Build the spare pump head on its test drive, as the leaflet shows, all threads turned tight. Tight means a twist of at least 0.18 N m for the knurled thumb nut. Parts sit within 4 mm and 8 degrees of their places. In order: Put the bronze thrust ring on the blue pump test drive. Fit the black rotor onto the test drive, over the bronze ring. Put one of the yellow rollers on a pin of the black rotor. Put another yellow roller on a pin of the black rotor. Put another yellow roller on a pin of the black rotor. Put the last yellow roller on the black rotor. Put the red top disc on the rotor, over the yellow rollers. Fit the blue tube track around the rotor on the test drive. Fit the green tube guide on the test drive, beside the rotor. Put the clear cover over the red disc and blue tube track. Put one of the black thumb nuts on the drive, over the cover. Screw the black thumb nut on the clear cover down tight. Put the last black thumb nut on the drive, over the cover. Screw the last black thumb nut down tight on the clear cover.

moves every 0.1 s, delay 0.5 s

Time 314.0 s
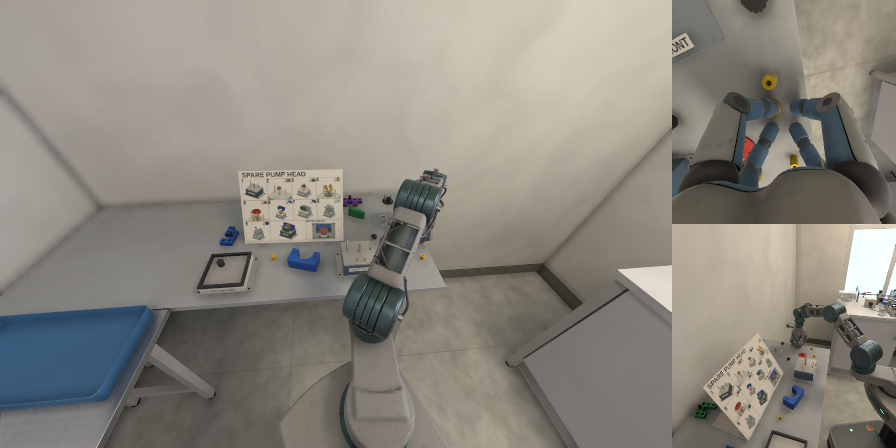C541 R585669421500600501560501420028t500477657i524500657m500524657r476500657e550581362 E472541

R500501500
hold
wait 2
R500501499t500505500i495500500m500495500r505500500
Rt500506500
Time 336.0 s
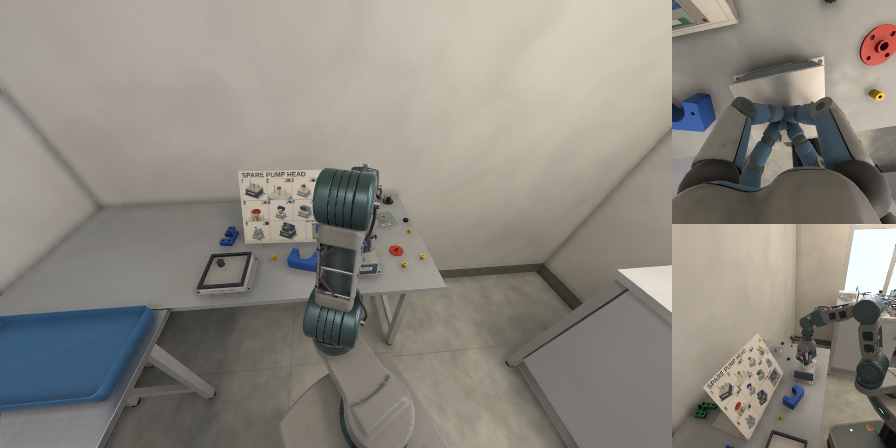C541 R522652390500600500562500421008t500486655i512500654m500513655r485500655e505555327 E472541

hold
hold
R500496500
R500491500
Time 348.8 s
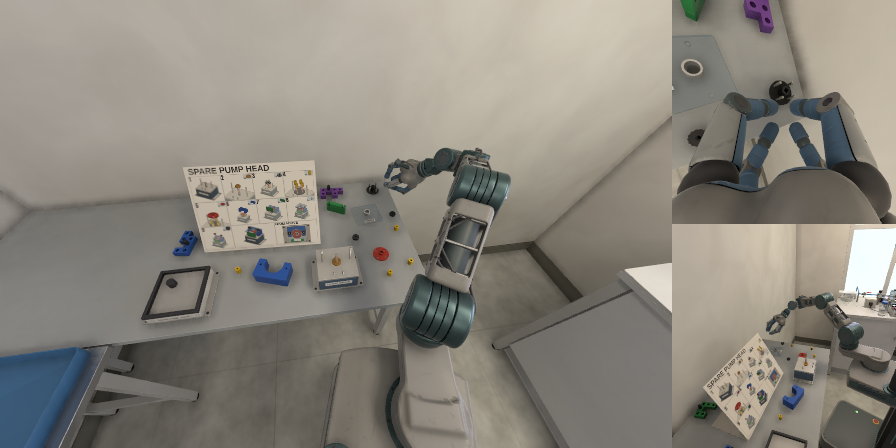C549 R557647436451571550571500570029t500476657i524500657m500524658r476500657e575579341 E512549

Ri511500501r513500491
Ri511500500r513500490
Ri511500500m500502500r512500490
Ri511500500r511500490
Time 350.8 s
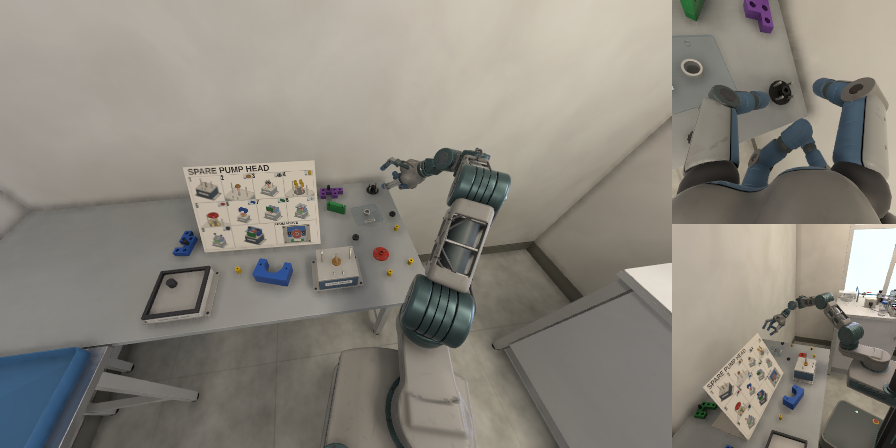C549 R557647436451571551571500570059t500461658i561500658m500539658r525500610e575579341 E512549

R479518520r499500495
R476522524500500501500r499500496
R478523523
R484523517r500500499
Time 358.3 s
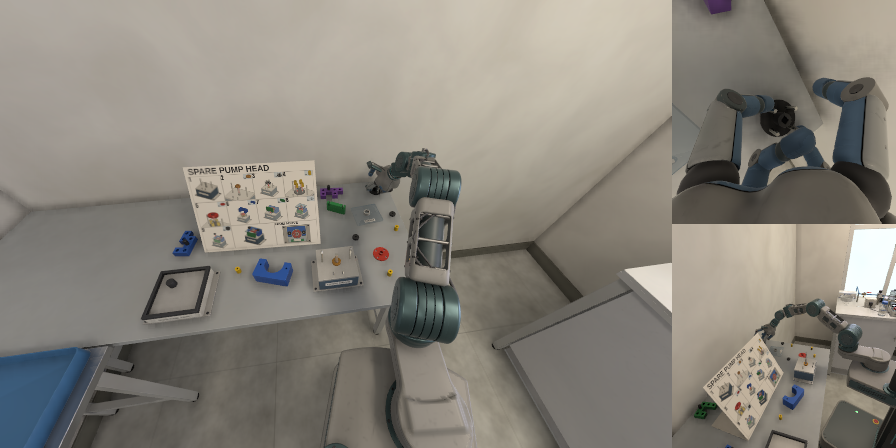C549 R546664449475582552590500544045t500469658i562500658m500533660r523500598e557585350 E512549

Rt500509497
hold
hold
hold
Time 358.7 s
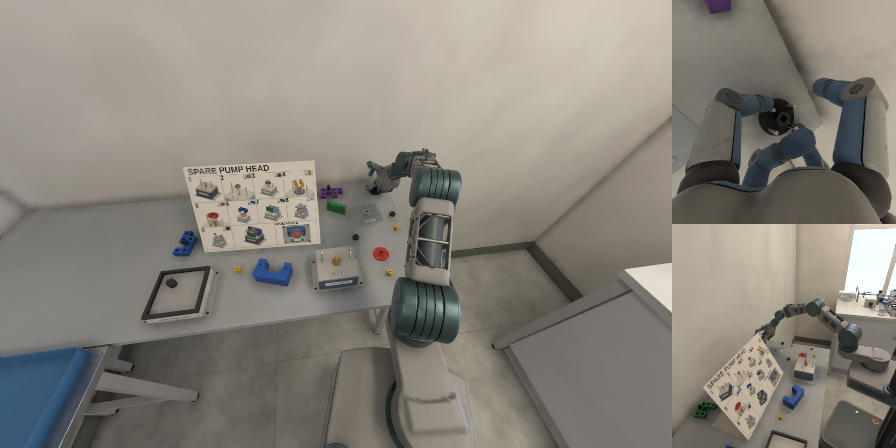C549 R546664449475582552590500544043t500468658i562500658m500530661r523500598e556585350 E512549

Re508498501
Re513497500
hold
R500500500e511502499
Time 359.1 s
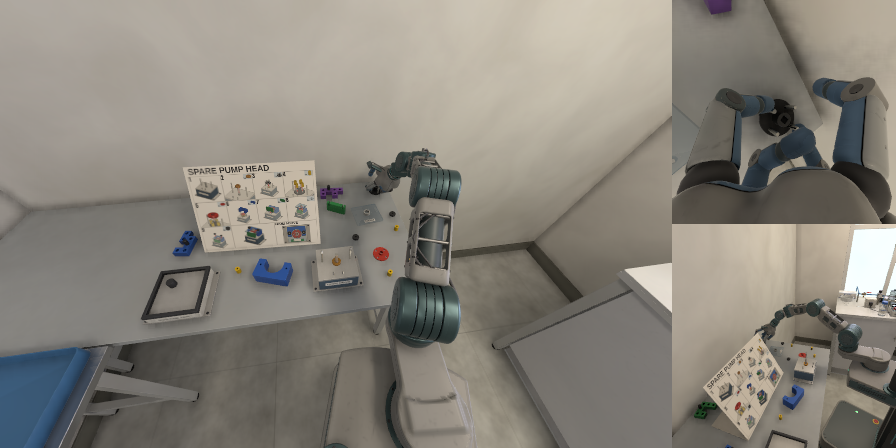C549 R546664449475582552590499545043t500470657i562500658m500531661r523500598e556585350 E512549

Re513504499
Re512505498
Re510506498
Re509508498
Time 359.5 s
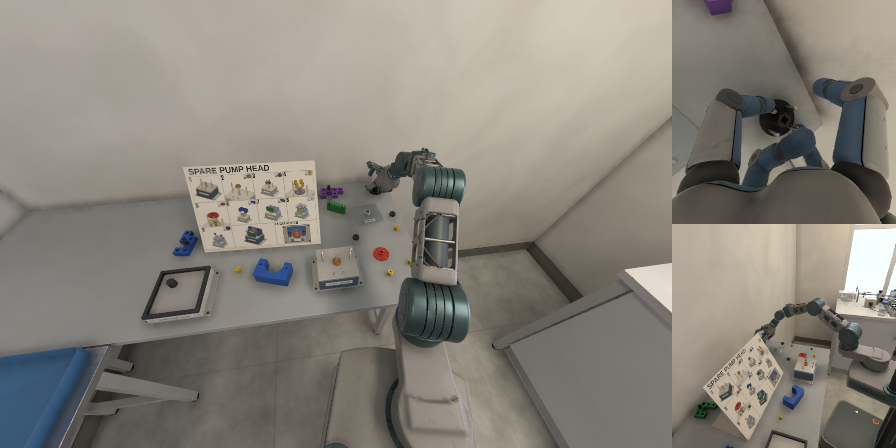C549 R546664449475582552590500544043t500470657i562500658m500532661r523500598e559584350 E512549

R500498499
R501494498
R500485495e504492494
R501475491
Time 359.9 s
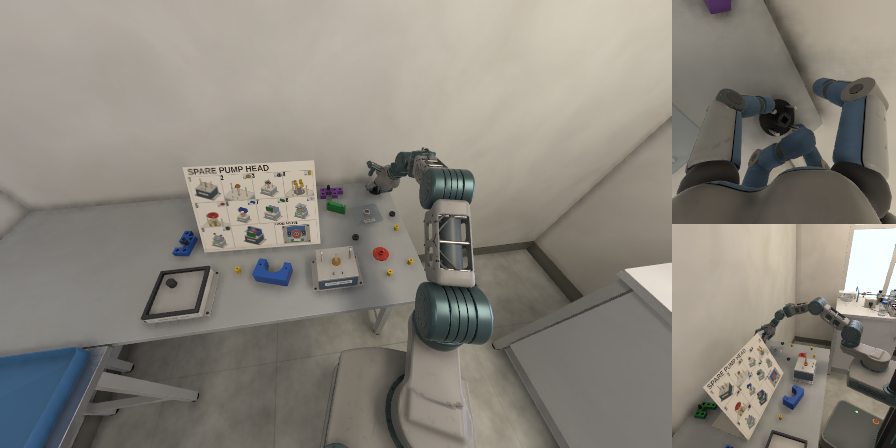C549 R546664449475582552590499544043t500470657i562500658m500532661r523500598e564586349 E512549

R498470480500501500500
R488475465499503500500
R479479454499504500500
R477481448499505500500
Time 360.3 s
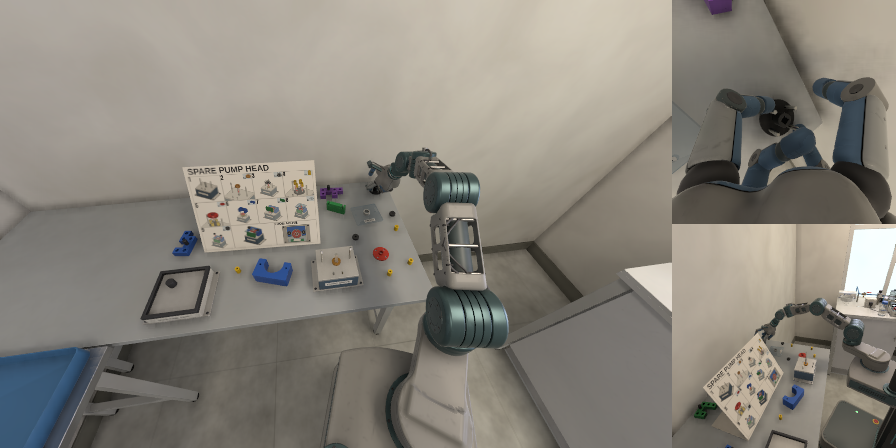C549 R546662448475582551590500545043t500470657i562500658m500532661r523500598e566585346 E512549

R477481447499505500500
R476482446499505499500
R476482446499505499500
R475482447499505500500
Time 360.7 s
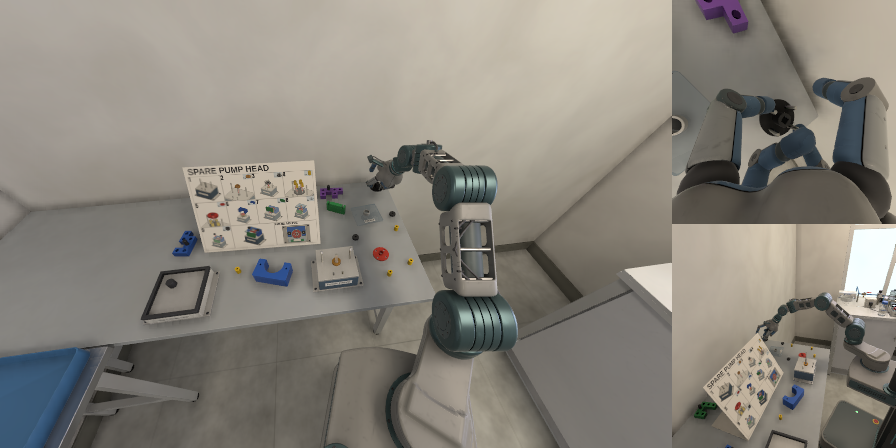C549 R543651437476582552591500542043t500470657i562500658m500532661r523500598e565570334 E512549

R476482447499505500500
R476483447499505500500
R475483447499505499500
R474484446499505499500
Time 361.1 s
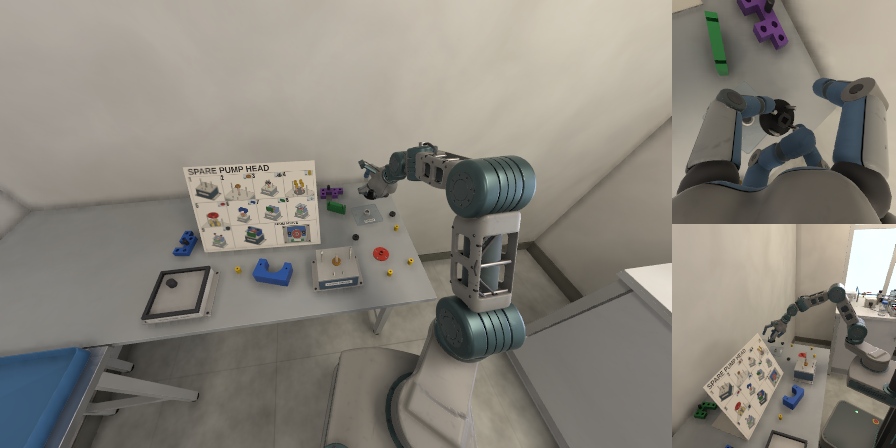C549 R533643415481582554594499535043t500470657i562500658m500532661r523500598e561556314 E512549

R474486446499506500500e512497472
R475488446499506500500
R476490446499505500500
R474493446499505500500
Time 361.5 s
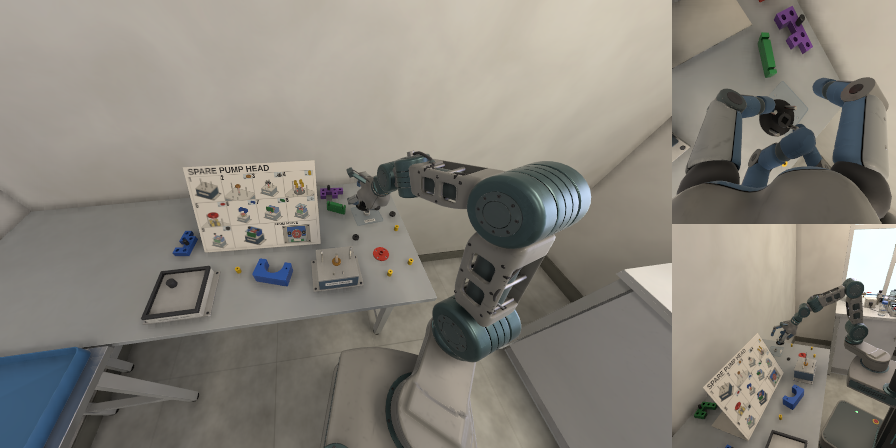C549 R523636392484582555596500528043t500470657i562500658m500532661r523500598e561550295 E512549

R476495449499505499500
R479497456500505499500
R482501464500504499500e489498512
R487507474e486496506
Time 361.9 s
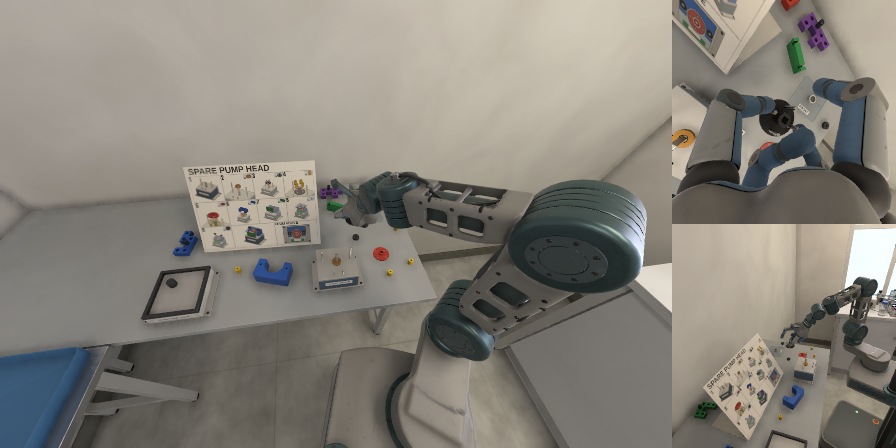C549 R513630369489582556598500520043t500470657i562500658m500532661r523500598e567549286 E512549

R493511484499502500500e488498501
R496511494
R498508499
hold
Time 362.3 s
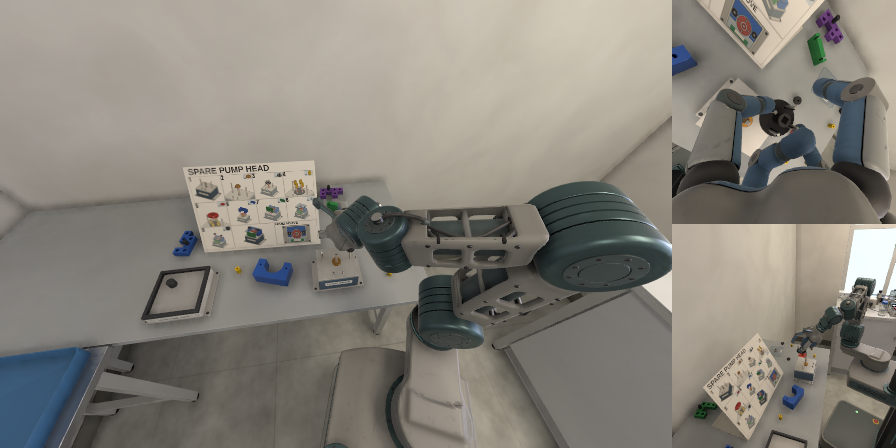C549 R504628348493582557599500514043t500470657i562500658m500532661r523500598e567550290 E512549

hold
hold
hold
hold
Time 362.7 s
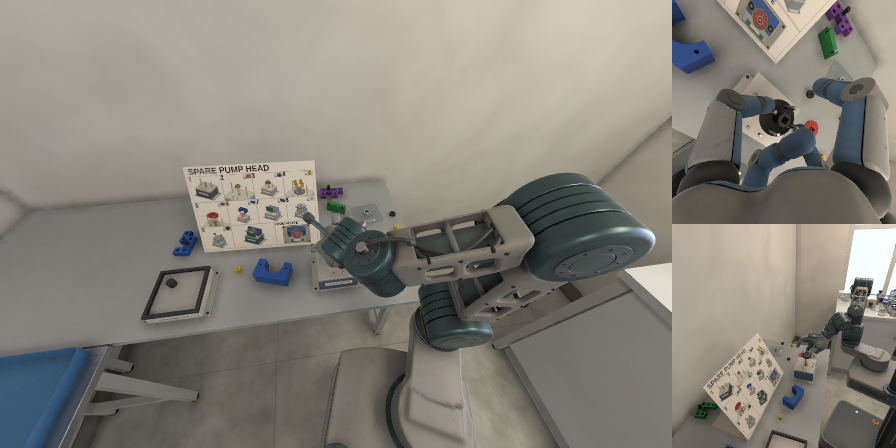C549 R501632343494582557599499511043t500470657i562500658m500532661r523500598e564549290 E512549

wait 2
R500501500500500499500
R499502500501501497500
R497504500501502496500
R497504500501502497500
R499504500501501498500
R500503500
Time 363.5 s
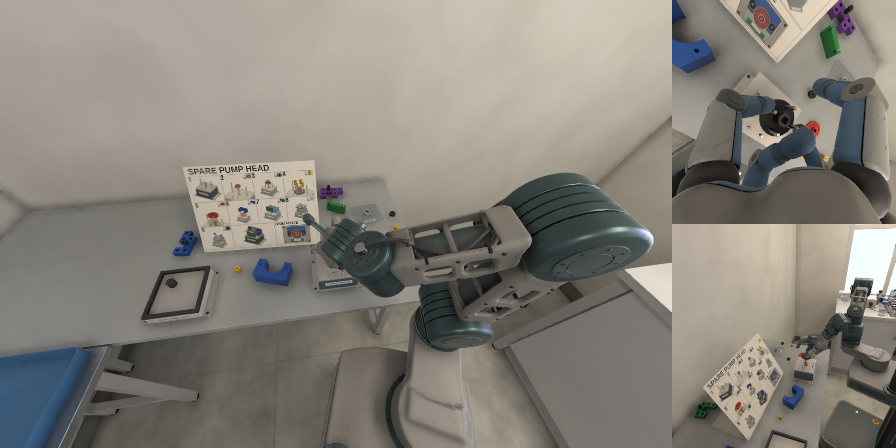C549 R501633343495582556599499511043t500470657i562500658m500532661r523500598e563549290 E512549

R500502500
R500502500
hold
R500501500
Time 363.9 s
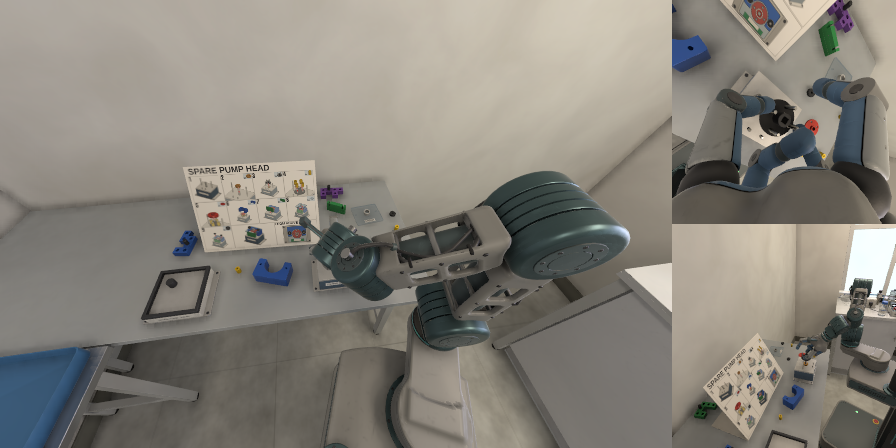C549 R500634343500582558599494509043t500470657i562500658m500532661r523500598e558549291 E512549

R500502500
hold
R500502500
R500504500
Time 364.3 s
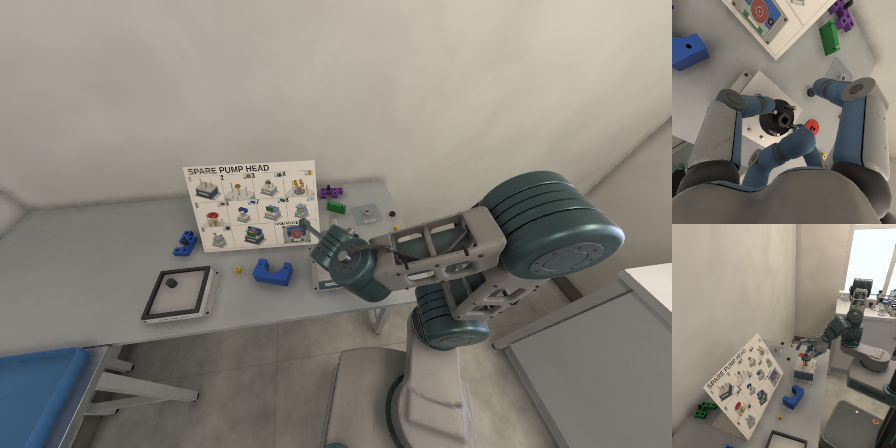C549 R500635343500582558599494509043t500470657i562500658m500532661r523500598e557549291 E512549

R500505500
R500505500
R500505500
R501505500
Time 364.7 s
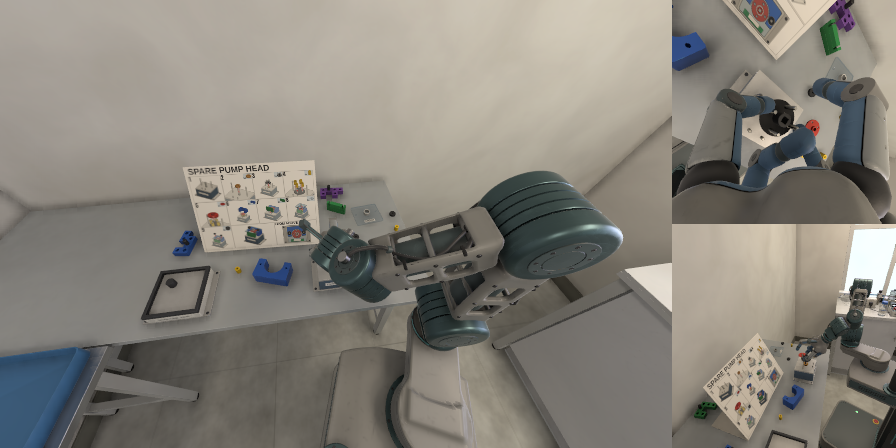C549 R500636343500582558599494509043t500470657i562500658m500532661r523500598e557549291 E512549

R501505499
R500505499
R500506500
R500506500
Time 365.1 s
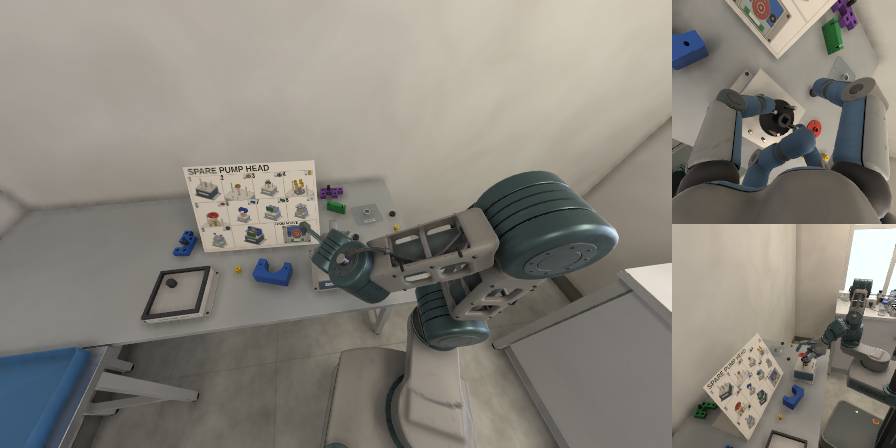C549 R500639343500582558599494509043t500471657i562500658m500532661r523500598e556549291 E512549

R500505500
R500505500
R500505500
R500503500
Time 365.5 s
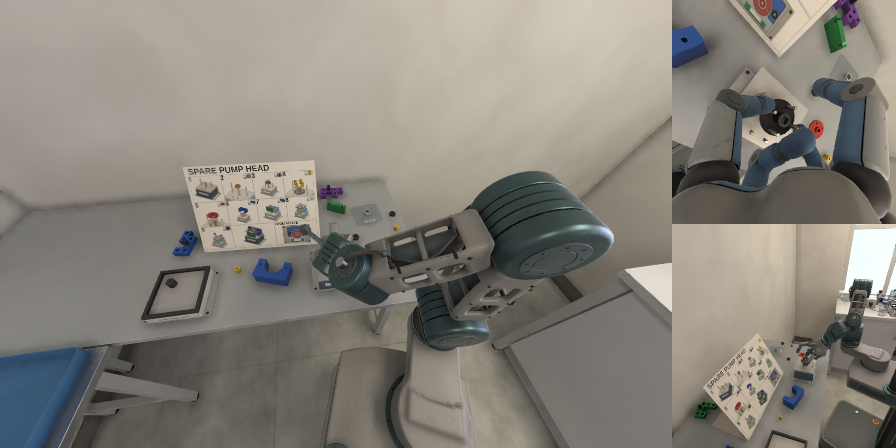C549 R500641343500582558599494509043t500471657i562500658m500532661r523500598e555549291 E512549

R500502500e498501496
R500502500e498502495
Rt500498501
R500502500t500497502
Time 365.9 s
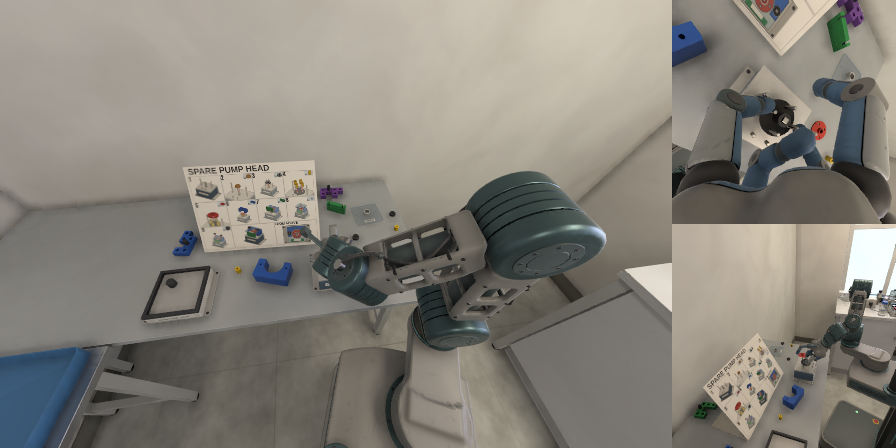C549 R500643343500582558599494509043t500471657i562500658m500532661r523500598e553549291 E512549

Rt500496502
Rt500497502
Rt500499501
Rt500501500
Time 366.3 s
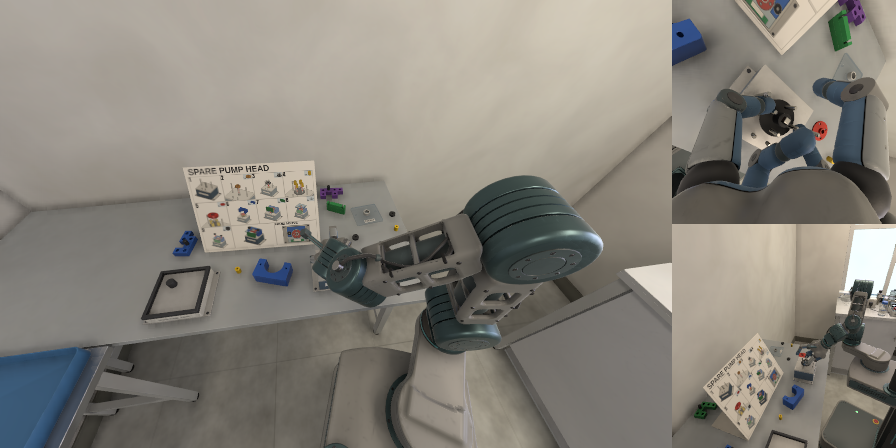C549 R500644343500582558599494509043t500470657i562500658m500532661r523500598e552550290 E512549

R499500500t500503499
R500500500t500505498
Rt500506496
Rt500507496
Rt500508495
